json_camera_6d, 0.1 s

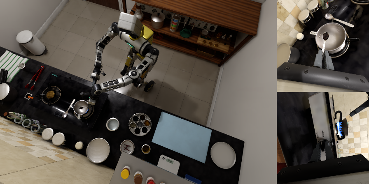R -427 -51 1342, -17 98 -9, -5 -10 -99, 15. L -396 112 1132, -49 63 61, -5 -71 70, 8. Base. Camera 1309, -1 -33 -94
{"right": {"position": [-0.427, -0.051, 1.342], "rotation": [0.984, 0.164, -0.063, -0.047, -0.102, -0.994], "gripper": 0.015}, "left": {"position": [-0.396, 0.112, 1.132], "rotation": [-0.872, -0.312, -0.377, -0.047, -0.713, 0.700], "gripper": 0.008}, "base": [0.000, 0.000, 0.000]}

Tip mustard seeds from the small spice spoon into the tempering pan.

{"right": {"position": [-0.424, -0.045, 1.342], "rotation": [0.987, 0.150, -0.065, -0.051, -0.091, -0.995], "gripper": 0.012}, "left": {"position": [-0.397, 0.113, 1.132], "rotation": [-0.902, -0.353, -0.250, 0.029, -0.626, 0.779], "gripper": 0.006}, "base": [0.000, 0.000, 0.000]}
